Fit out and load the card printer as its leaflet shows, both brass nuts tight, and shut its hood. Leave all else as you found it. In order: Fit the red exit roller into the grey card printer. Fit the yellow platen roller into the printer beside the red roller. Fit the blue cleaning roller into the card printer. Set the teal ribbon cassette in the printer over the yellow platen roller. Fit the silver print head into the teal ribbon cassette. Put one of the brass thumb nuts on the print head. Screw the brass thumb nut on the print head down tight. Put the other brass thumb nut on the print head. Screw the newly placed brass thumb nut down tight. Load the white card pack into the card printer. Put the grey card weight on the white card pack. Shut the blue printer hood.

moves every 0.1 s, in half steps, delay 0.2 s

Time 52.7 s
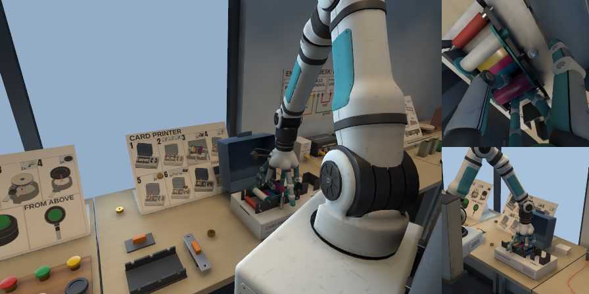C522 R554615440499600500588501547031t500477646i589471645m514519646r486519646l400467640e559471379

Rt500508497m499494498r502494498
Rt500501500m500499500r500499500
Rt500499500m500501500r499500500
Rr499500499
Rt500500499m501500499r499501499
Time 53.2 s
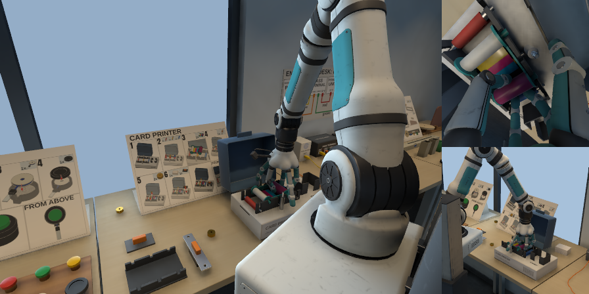C522 R554615440499600500588501547033t500475647i589471645m514520647r486520646l400467640e559471379

Rt500499499m501501499
Rt500496499m503503500r497503500
hold
Ri508497496l496499497
Rt500499501i515495492l493498495
Ri515495491r500501501l490497492
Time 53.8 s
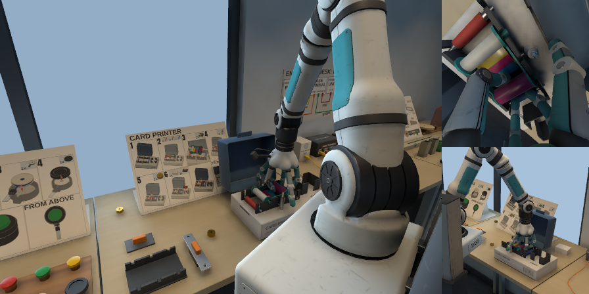C522 R554615440499600500588501547040t500471646i589471645m516523646r483522646l400467640e559471379

Ri511496492m501501500l493498494
Rl494498495
Ri505498496l496499496
hold
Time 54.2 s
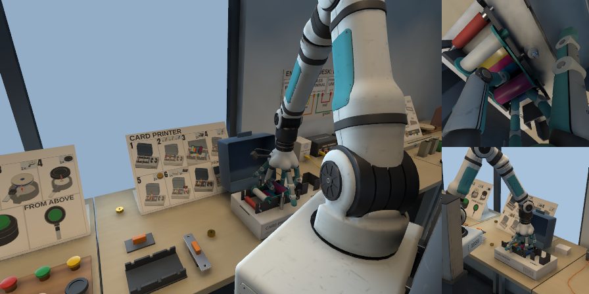C522 R554615440499600500588501547043t500470647i604466637m517524646r482524647l392465633e559471379

R498484496t500504500i508498493m498498501r502497500
R494458491t500506500m498497501r503496500
R474446470500496500500t500506500m497496500r503496500
R443456440500492500500t500502499m499498499r501499499
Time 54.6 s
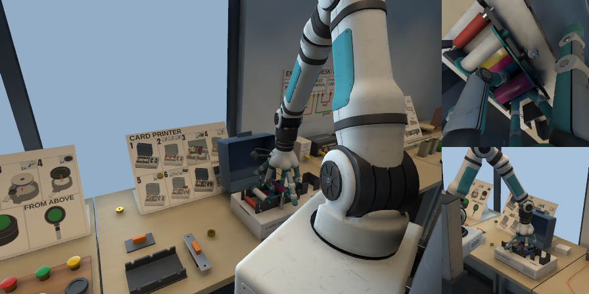C522 R554614440499600500588501547043t500471647i608465633m517524647r483524647l388464630e559470378

R419472418501494498500t500505498i501500499m497495498r503496498l501500501
R410488409t500501500i501499498m499498500r501499500l499500500
R406502408498502499500t500501500i501499499m499499500r501499500
R405512414497504501500t500505498i500499500m497496498r503496498l504501503
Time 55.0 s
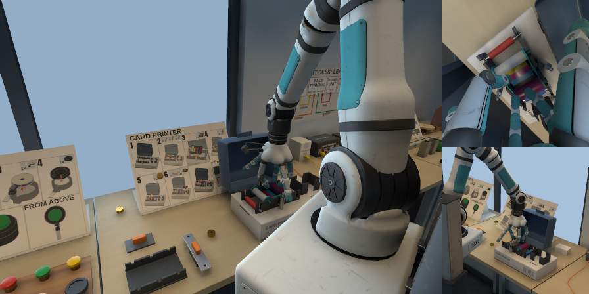C522 R543605429500600501586500551032t500477646i611464631m515520646r486520646l388464630e557465364

R400518421499504502500t500499500i504499496m499500500r500500501l500499500
R397524426499504502500t500498501i502500498m500500501l497499497
R395530427i502500498l496499496
R395532427i503499497l497499497
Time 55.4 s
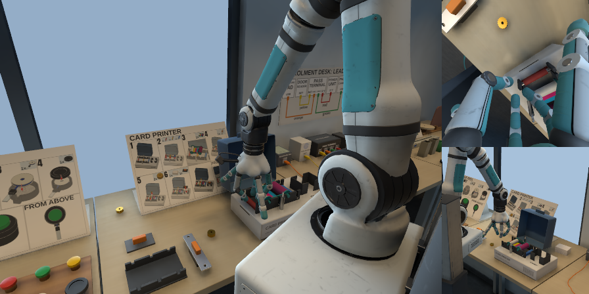C522 R522607411501600501587499549025t500481645i611464631m512517645r488517645l391465633e554464356

R396532428498502503500
R398532429l496499497
R412534440l497499497
R435538456l499500499
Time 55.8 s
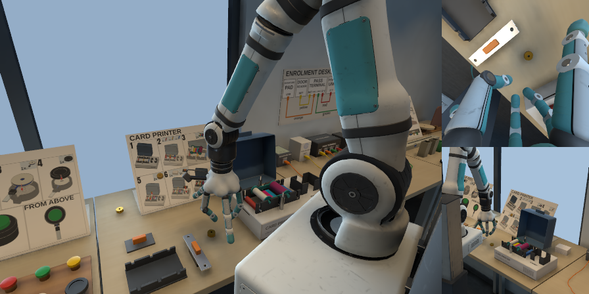C522 R500613396501600501588498548030t500477647i611464631m513518647r486519647l389464631e542466358

R462532475
R486516489
hold
hold
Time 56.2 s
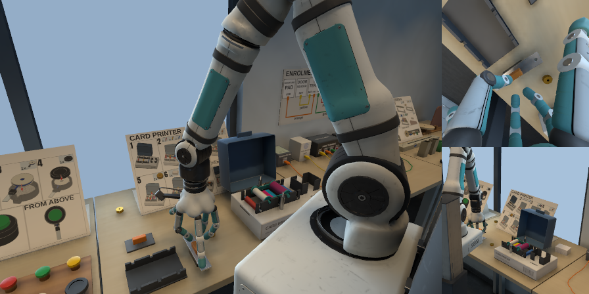C522 R485621386501600500588499547030t500477647i612464630m513518647r486519647l387463629e530470360

hold
hold
R500514500
R501528503
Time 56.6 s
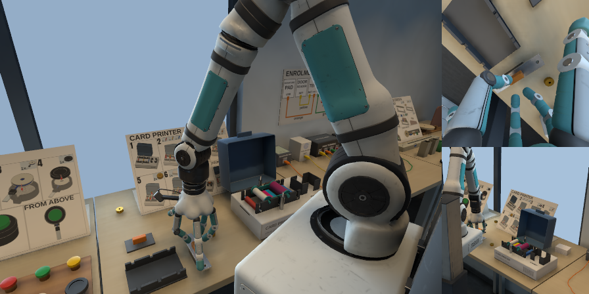C522 R485621385500600500588500547030t500477647i612464630m513518647r486519647l387463629e530471360

R501534503
R502532501
R503526499
R504518500t500502500i501500499m499498500r502498500
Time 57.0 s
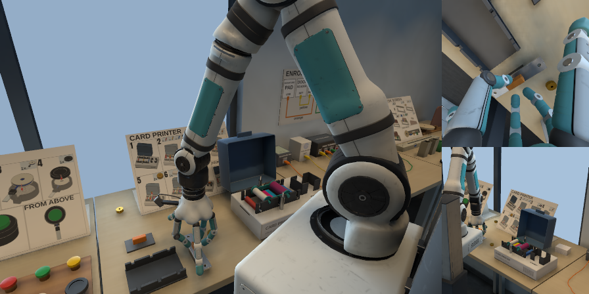C522 R484626386500600500588500547030t500477647i612464630m513518647r486519647l387463629e525473362

R504510500t500505500m497496500r503495500
Rt500505500m497496500r504495500
Rt500505500m497496500r503495500
Rt500505500m497495500r504495500
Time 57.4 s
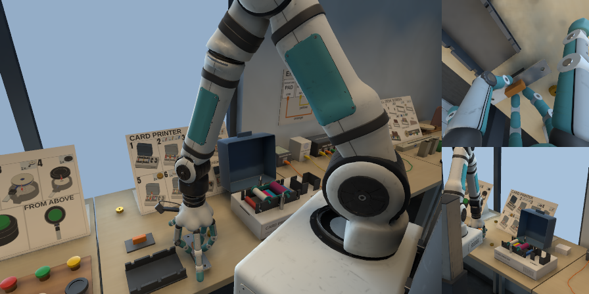C522 R484631386500600500588500547026t500479647i611464631m512517647r488517647l387463629e522476365

Rt500505500m497495500r503495500
Rt500505500m496495500r500499500
Rt500504498m497497498r502497498
Rt500509494i499500501m495493494r506492494l504501504
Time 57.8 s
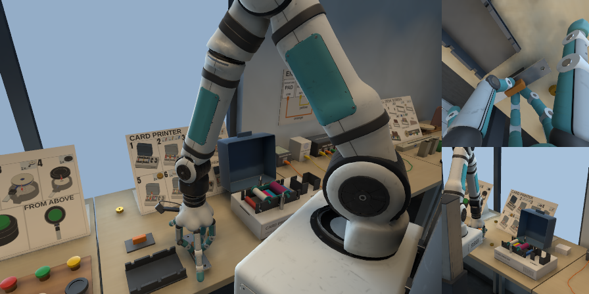C522 R484630386500600500588500547015t500485647i611464631m509512647r491512648l387463629e522475364

Rt500514490i496501503m493489491r509488491l506502505
Rt500515491i493502506m493489492r508488492l506502505
Ri494502505l506502505
Ri494502505l506502505
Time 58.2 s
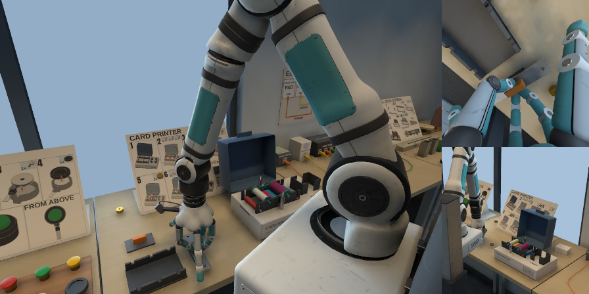C522 R484631386500600500588500547011t500486646i609465632m507511646r493511646l390464632e522476365

Ri495502504m494489493r506488493l506502505
Rl506502504
hold
hold
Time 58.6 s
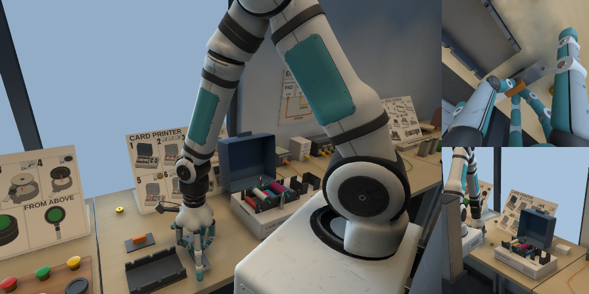C522 R484631386500600500588500547011t500486646i602467638m507511646r493511646l397467638e522476365

Ri499500501m495489493l504501502
R503498502l505502503
hold
Rr505488493l505501502
hold
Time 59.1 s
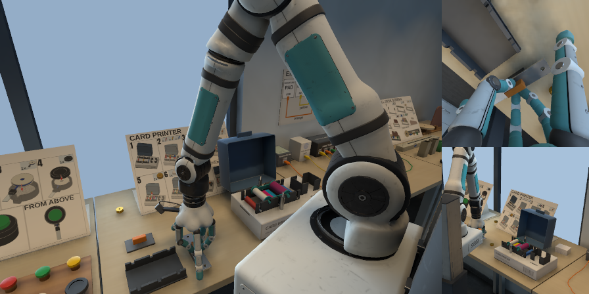C522 R484631386500600500588500547011t500486646i600468640m507511646r493511646l404469642e522476365

Rl503501501
R504484500r505487493l502501501
R509458505
R528438519
